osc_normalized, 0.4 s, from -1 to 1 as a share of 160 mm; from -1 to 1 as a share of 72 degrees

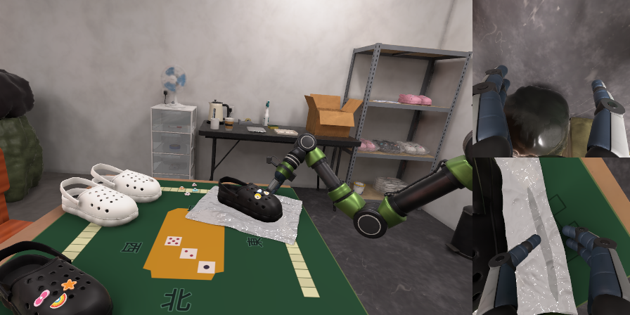R 583 -534 773, 38 -21 -90, -48 -87 0, 36, tips 0 -25 146, 12 25 147, -12 31 147. L 564 221 372, 20 0 -98, -98 0 -20, 126, tips 0 75 145, 12 -74 147, -12 -74 147. Camera 777 384 1192, -6 -95 -29, -100 3 8

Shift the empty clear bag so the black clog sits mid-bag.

[0.006, 0.004, 0.001, 0.004, 0.004, 0.001, 0.64, 0.000, 0.045, -0.001, 0.000, -0.036, 0.000, 0.000, 0.024, -0.003, 0.000, 0.001, 0.000, 0.000, 0.000, 0.000, -1.00, 0.000, 0.000, 0.000, 0.000, 0.000, 0.000, 0.000, 0.000, 0.000]
